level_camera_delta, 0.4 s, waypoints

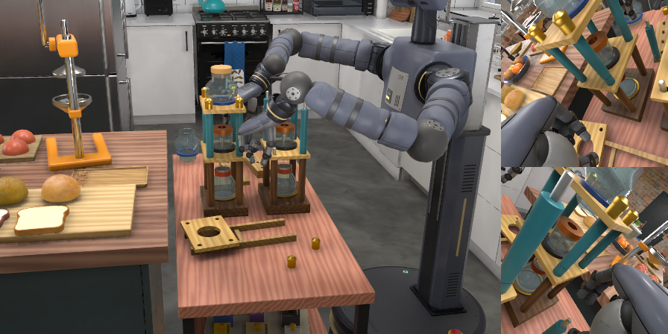R -36 512 1643, -20 97 -15, -74 -25 -62, 40, tips 15 20 125, 24 74 126, 6 74 125, -10 40 66, -21 40 59. L 19 497 1326, 0 100 0, 87 0 -50, 7, tips 15 -31 124, 16 -62 125, 7 -43 74, -10 -40 66, -22 -39 60. Base. Camera 699, 0 36 93, 100 0 0

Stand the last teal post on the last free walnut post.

R499512500499498501500i500500500m500500500r500500500l500500500 L500500500500500500501t500500500i500501500m499500500r500500500l500500500
